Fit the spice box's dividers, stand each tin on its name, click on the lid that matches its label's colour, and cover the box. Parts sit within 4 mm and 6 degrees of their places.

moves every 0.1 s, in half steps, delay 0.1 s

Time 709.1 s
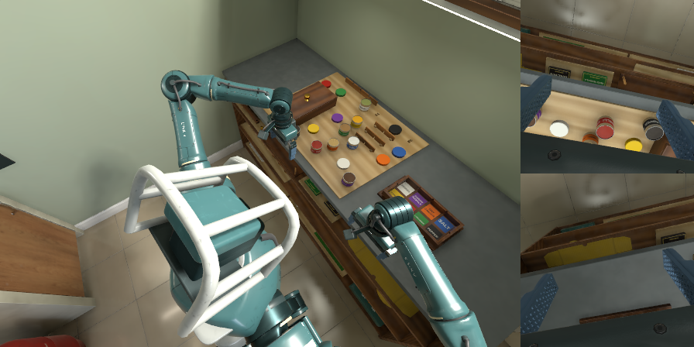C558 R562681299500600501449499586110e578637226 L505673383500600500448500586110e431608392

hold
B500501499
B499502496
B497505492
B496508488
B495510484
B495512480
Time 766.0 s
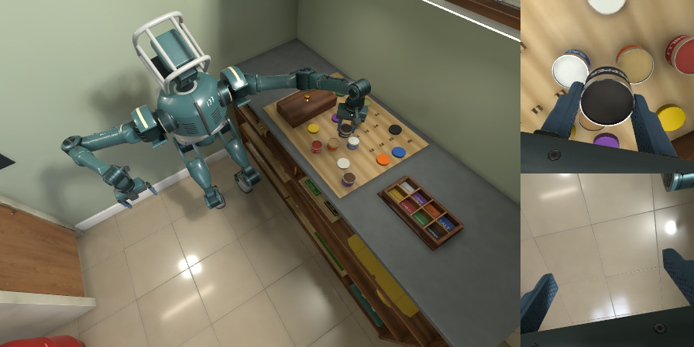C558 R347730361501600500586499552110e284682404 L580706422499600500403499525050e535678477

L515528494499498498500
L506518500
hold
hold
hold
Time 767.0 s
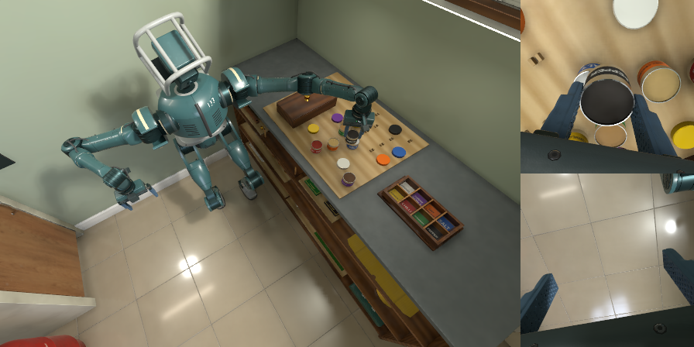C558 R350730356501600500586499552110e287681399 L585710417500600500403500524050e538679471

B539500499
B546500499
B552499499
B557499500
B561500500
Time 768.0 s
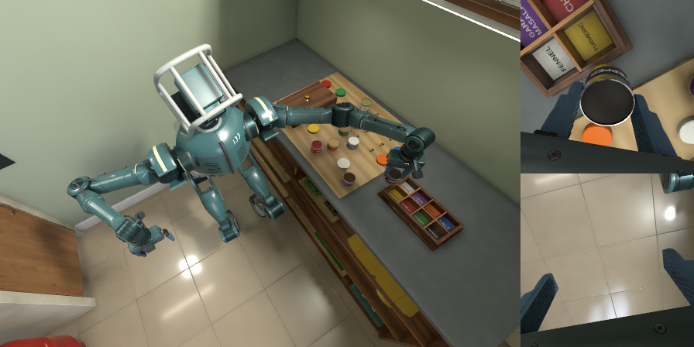C558 R381730302501600500586499551110e319681345 L617710361500600500403500525050e571679416

B565500500
B562500500
B558500499
B553500499
B547500499
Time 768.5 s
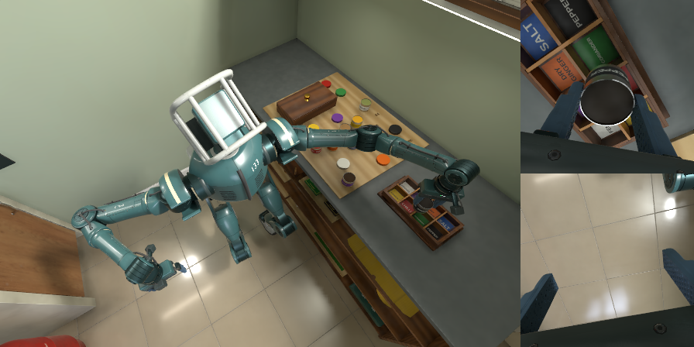C558 R398730273501600500586499551110e336681316 L634710331500600500403500525050e588679386

B540499500
B533499500
B525500500
B516500499
B507500500
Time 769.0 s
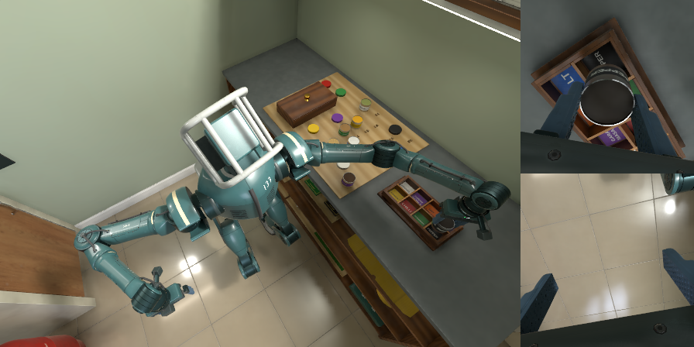C558 R406730258501600500586499551110e344681302 L642710317500600500403500525050e596679372

hold
hold
hold
hold
L501516497
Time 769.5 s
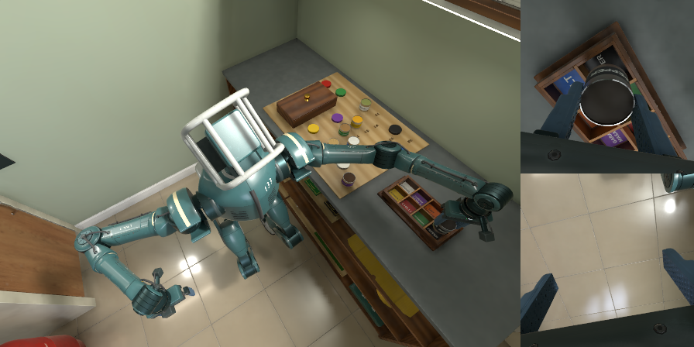C558 R406730258501600500586499551110e344681302 L642710317500600500403500525050e596679372

L503532497
L503540497
L502540499
L500540500
L500538500
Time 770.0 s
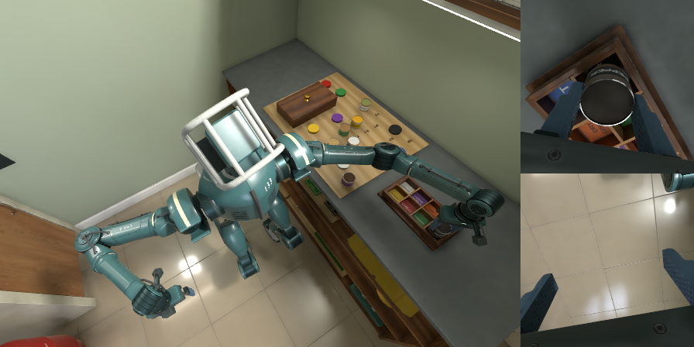C558 R406730258501600500586499551110e344681302 L642720316500600500403500525050e596683373

L500528500
L500518500500500500510
L499508498
hold
hold
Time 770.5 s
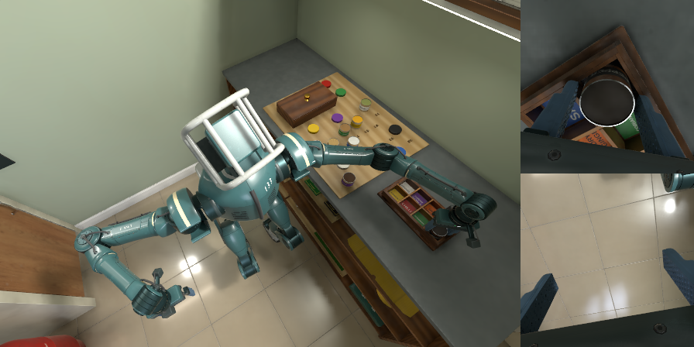C558 R406730258501600500586499551110e344681302 L642725316500600500403500525060e596685374

L500502500
hold
L500500500
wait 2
L498482501
L493464505500502500506
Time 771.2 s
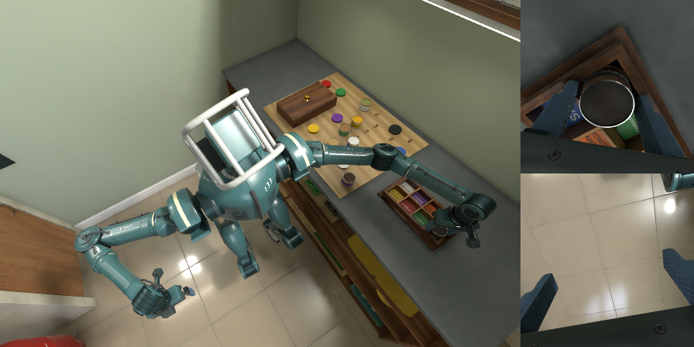C558 R406730258501600500586499551110e344681302 L642722316500600500403500526060e596684374

L480456510
L464460519500504500500
L436474534500508500500
L410488549500512500500
L396496557501514502500
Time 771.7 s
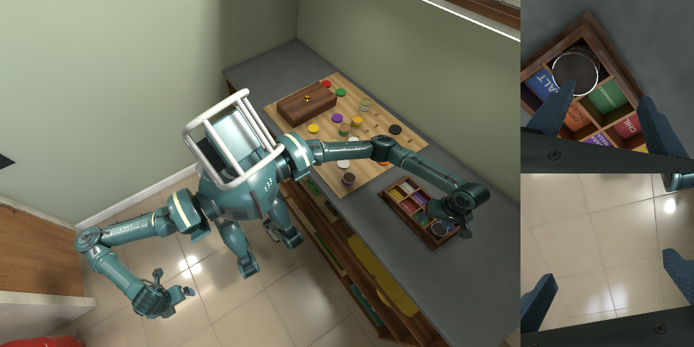C558 R406730258501600500586499551110e344681302 L629715324501600500405501532066e595683388

L390498558501516502500
L388500558501516502500
L390500558501514502500
L395500555502514504500
L404500550502514504500
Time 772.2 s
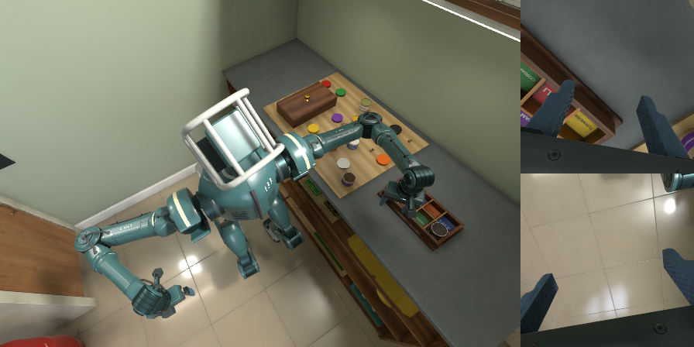C558 R406730258501600500586499551110e344681302 L599714340501600500411501545066e588678412

L429500537499510503500
L454500525499506503500
L477500512
L493500503
hold
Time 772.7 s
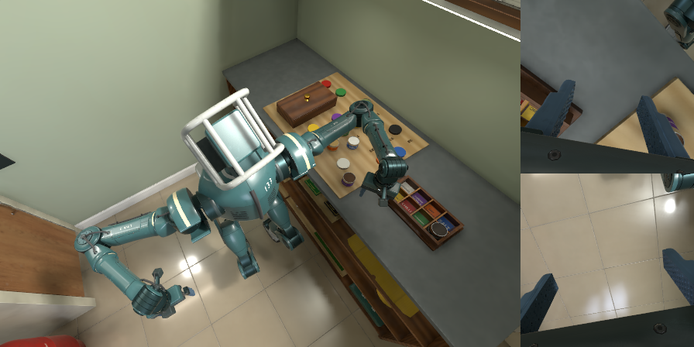C558 R406730258501600500586499551110e344681302 L588714346500600500413500549066e584675419

L500500500
B499500500
B494500500
B485500500
B473501500
B463501500
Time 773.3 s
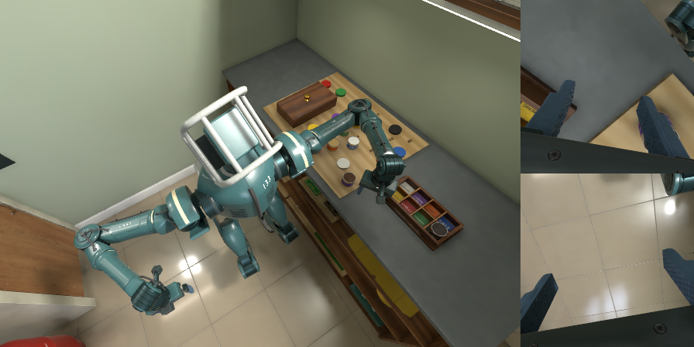C558 R403730263501600500586499551110e341681307 L585714351500600500413500549066e581675425

B454501500
B447501500
B441501500
B437501500
B435501500
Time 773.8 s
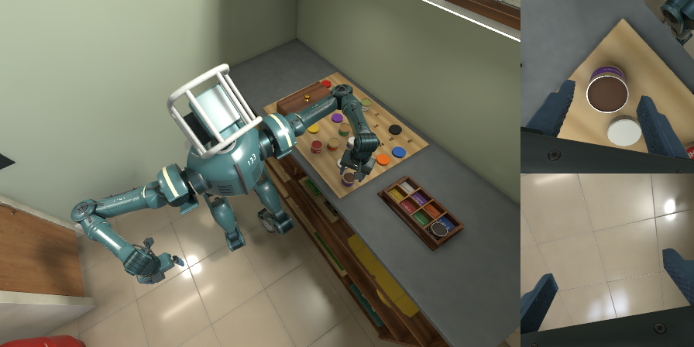C558 R387730293501600500586499551110e327681333 L568714380500600500413500549066e566675451

B435501500
B437501501
B440501501
B445501500
B452501500
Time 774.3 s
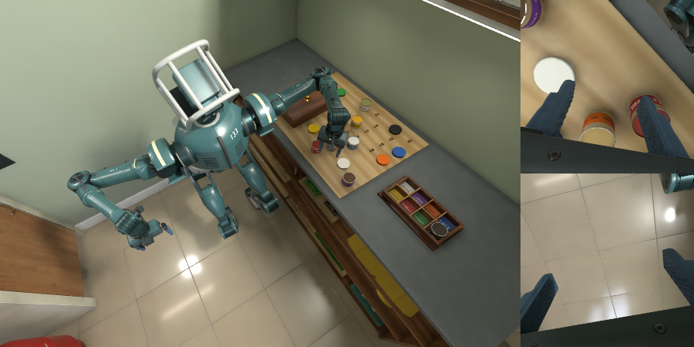C558 R370730322501600500586499551110e310681363 L552714410500600499413500549066e549675481

B460500500
B469500500
B479500500
B490500500
hold
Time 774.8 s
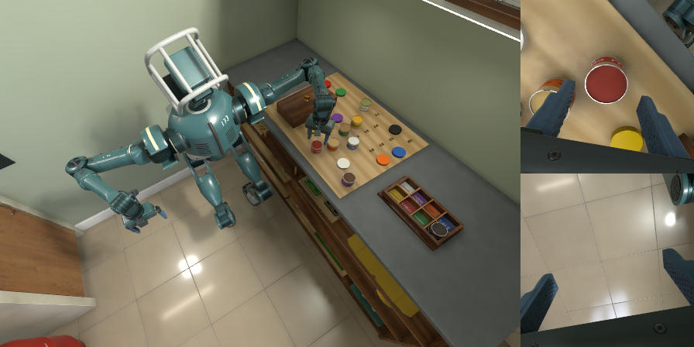C558 R364729333501600500586499551110e302681376 L546714421500600499413500549066e541675494

hold
L503516497 B500500500
L505532496
L503540497
L501540497
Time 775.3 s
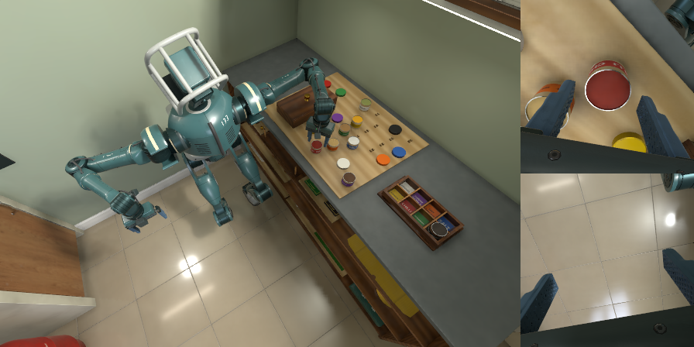C558 R364730332501600500586499551110e302681376 L546721419500600500413500549066e542675494

L502530499
L500520500500500500470
hold
hold
hold
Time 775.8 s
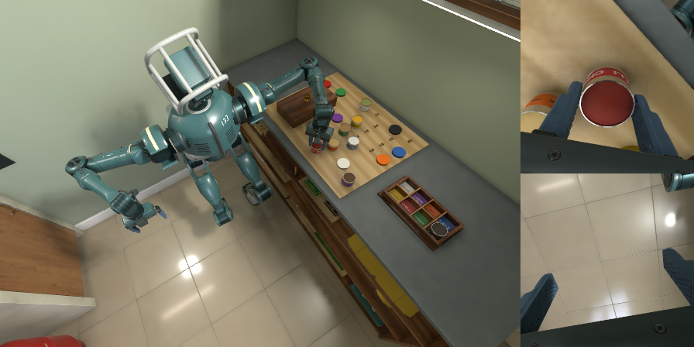C558 R364730333501600500586499551110e302681376 L547725419500600500413500549050e541675495

hold
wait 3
L500480500
L500458500
L504444498
L509440496500498500500
